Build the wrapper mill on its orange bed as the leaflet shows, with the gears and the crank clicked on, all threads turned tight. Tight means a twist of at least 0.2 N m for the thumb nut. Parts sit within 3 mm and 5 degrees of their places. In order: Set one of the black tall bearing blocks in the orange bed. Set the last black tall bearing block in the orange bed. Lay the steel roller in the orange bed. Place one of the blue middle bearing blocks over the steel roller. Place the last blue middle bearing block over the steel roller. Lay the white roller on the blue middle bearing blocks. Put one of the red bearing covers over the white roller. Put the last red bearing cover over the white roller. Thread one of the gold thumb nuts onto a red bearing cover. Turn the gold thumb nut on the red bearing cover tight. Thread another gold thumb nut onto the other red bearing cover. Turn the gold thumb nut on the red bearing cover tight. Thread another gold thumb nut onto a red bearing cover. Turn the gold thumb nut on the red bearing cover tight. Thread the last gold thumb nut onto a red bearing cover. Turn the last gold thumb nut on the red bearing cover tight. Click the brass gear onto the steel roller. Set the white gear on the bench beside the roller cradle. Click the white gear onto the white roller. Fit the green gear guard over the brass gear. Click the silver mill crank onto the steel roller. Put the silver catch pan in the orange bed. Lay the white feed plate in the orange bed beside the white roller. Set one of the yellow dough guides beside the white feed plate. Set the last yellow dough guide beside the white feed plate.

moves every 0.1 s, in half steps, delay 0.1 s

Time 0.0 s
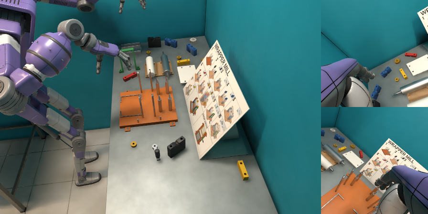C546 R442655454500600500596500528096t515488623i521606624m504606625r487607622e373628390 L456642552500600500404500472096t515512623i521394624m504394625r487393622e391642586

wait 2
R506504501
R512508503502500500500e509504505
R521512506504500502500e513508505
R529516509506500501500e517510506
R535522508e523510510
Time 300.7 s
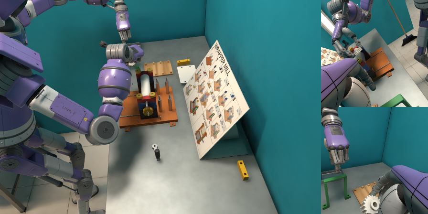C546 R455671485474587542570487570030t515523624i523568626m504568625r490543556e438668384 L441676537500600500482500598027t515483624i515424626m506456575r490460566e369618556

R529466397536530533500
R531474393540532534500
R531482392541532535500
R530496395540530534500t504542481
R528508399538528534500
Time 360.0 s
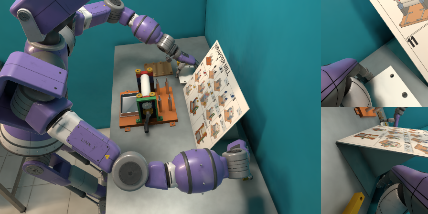C546 R558706372551586506489500599068t515490624i515604624m506543574r490540566e468654337 L521719515501600500400501492094t515512623i521401626m504404625r487404621e435633534

Lt500479503m500506500
Lt499476505i500516501m500512500r500505501
hold
Li500513501m500510500
L500500500t500473505i500511501m500508500r500503500
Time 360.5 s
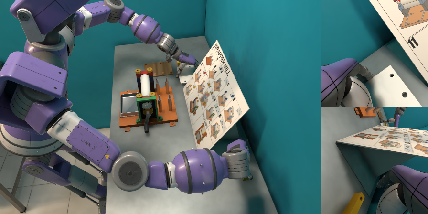C546 R558706372551586506489500599068t515490624i515604624m506543574r490540566e468654337 L521719515501600500400501492092t515513623i521404626m504407625r487404622e435633534

L498484500
L498460498
L494428492i500512501r501505500
L489408481t500482501i500509500m500505499r500503500
L486392473t500492499i500505499m500504499r500503500
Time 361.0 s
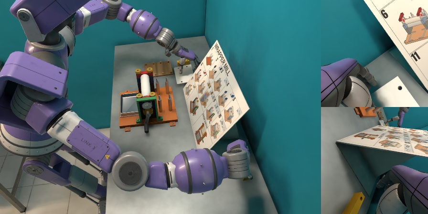C546 R558706372551586506489500599068t515490624i515604624m506543574r490540566e468654337 L520705513502600500400502492056t515486628i521416627m504415625r488408622e431627537

L482392469t500521497i500493499m500501500r500501500e475456517
L489428479t500518497i500497499m500505501r500505500
L496472492i500502499r500505500
Lt500503498i500503499m500505500r500505500
Lt500498499i500505500m500505500r500505500
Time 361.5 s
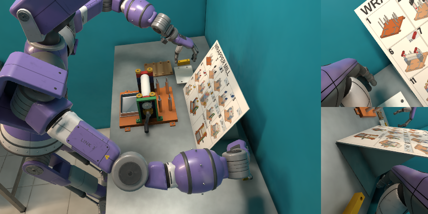C546 R558706372551586506489500599068t515490624i515604624m506543574r490540566e468654337 L517690509501600500400501492067t515501625i521416625m504420626r488414622e427621539

L500500500t500495500i500505500m500505500r500505500
Lt500494500i500505500m500505500r500505500
Lt500494500i500505500m500505500r500505500
Lt500494500i500505500m500505500r500505500
Lt500494500i500505500m500505500r500505500
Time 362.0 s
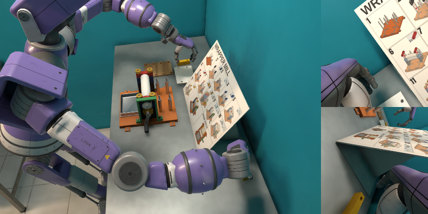C546 R558706372551586506489500599068t515490624i515604624m506543574r490540566e468654337 L518690509501600500400501492053t515494624i521423625m504428625r488421622e427621539

Lt500494500i500505500m500505500r500505500
Lt500494500i500504500m500505500r500505500
Lt500494500i500504500m500505500r500505500
Lt500494500i500504500m500505500r500505500
Lt500494500i500504500m500505500r500505500
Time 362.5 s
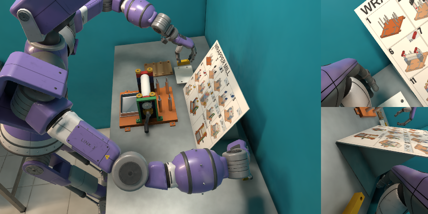C546 R558706372551586506489500599068t515490624i515604624m506543574r490540566e468654337 L518690509501600500400501492037t516485624i521430625m504436626r488429622e427621539

Lt499494500i500504500m500505500r500505500
Lt499494500i500504500m500506500r500505500
Lt500495500i500504500m500506500r500505500
Lt500494500i500504500m500506500r500505500
Lt500494500i500505500m500506500r500505500
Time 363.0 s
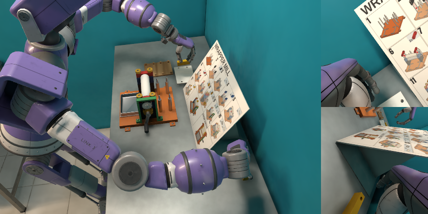C546 R558706372551586506489500599068t515490624i515604624m506543574r490540566e468654337 L518691509501600500400501492021t515476624i521437625m504445626r488437622e427621539

Lt500494500i500505500r500505500
Lt500494500i500505500r500505500
Lt500494500i500505500r500505500
Lt500494500i500505500r500505500
Lt500494500i500505500r500505500
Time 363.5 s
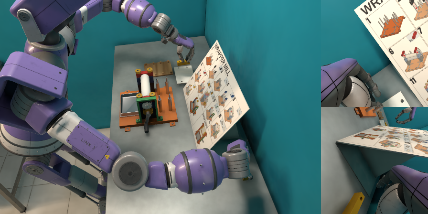C546 R558706372551586506489500599068t515490624i515604624m506543574r490540566e468654337 L518690509501600500400501492005t515467624i521444625m504450626r488445622e427621539

L500504502t500501500i500495500m500490500r500493500
L498520508t500508500i500488500m500484500r500487500
L497538514t500514500i500482500m500481500r500482500
L497554520t500517500i500482500m500482500r500483500
L495558522t500518500i500482500m500483500r500486500
